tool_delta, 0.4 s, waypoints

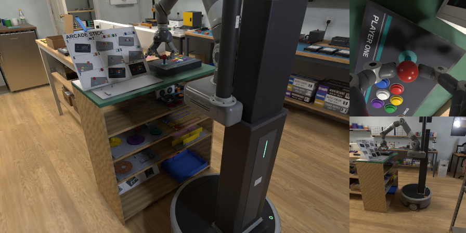R -72 373 1407, 0 100 0, -89 0 45, 31, tips 0 -29 158, 30 121 160, 0 25 161, -30 122 160. Base. Camera 1335, -1 49 87, 100 2 0

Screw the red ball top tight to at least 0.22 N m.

R500500500500500509481t500511494i500491507m500481490r500490508 B501500500
